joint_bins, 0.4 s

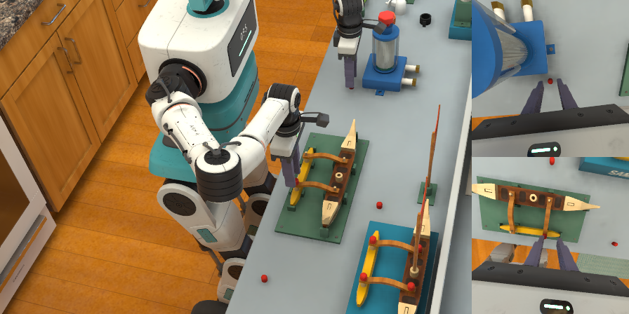R joints 106 52 -110 139 -89 78 -93, 293 -182 99, 0 0 -100, -2 -100 0, 34. L joints 87 66 -102 127 -100 79 -117, 350 267 38, 0 0 -100, 3 -100 0, 36. Torso joints 365. Base. Camera 661 -1246 1368, -30 62 -72, 95 30 -14

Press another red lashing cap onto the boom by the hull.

135 204 110 134 115 140 61 71 128 128 128 128 128 128 128 72 128 128 128 128
